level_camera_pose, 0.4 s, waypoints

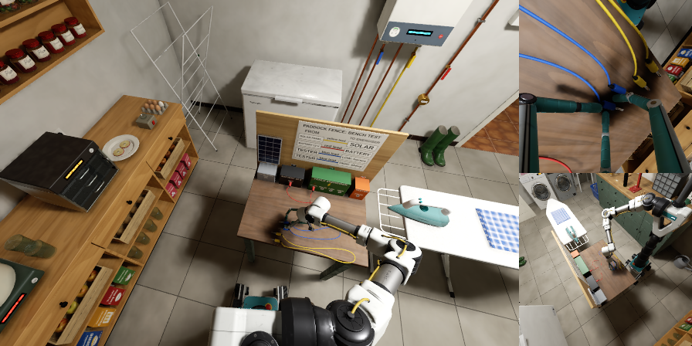R 161 1190 449, -43 90 6, -89 -44 12, 26, tips 0 -13 167, 19 12 200, -19 12 199. Base. Camera 2001, 0 83 56, 100 0 0
R540798362457590506411456512026t500500500i500500500m500500500 B500500500

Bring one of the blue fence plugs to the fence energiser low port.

R540798362457590506411456512009i488493500m512493500
